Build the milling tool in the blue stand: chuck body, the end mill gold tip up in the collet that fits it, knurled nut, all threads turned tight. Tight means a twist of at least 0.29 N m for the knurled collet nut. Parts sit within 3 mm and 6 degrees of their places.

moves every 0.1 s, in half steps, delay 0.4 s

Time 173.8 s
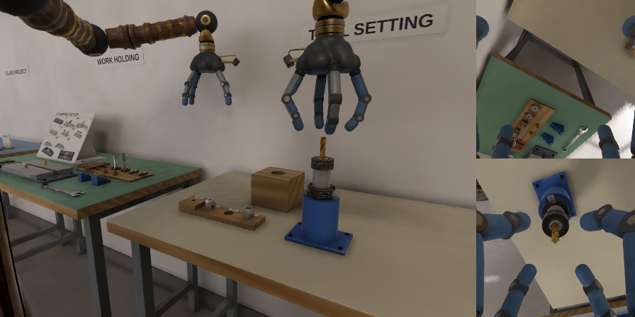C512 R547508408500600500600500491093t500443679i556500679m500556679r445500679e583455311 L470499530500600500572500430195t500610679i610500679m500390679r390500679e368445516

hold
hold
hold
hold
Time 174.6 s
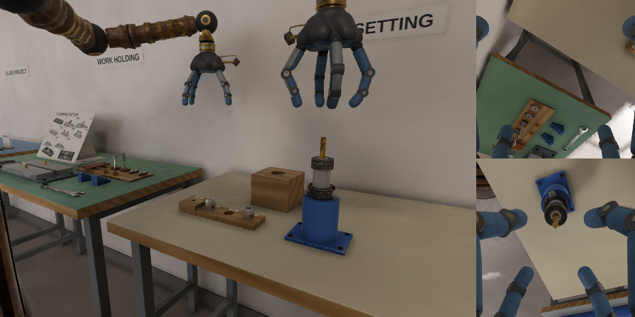C512 R547498408500600500600500491100t500441679i559500679m500560679r440500679e584441312 L470499530500600500572500430195t500610679i610500679m500390679r390500679e368444516

hold
hold
hold
hold
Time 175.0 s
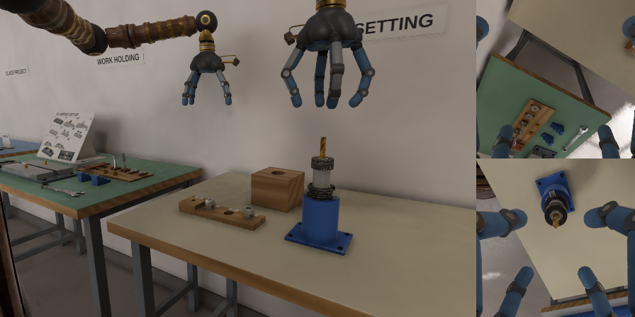C512 R547498408500600500600500491100t500441679i559500679m500560679r440500679e584441312 L470499530500600500572500430195t500610679i610500679m500390679r390500679e368444516

done
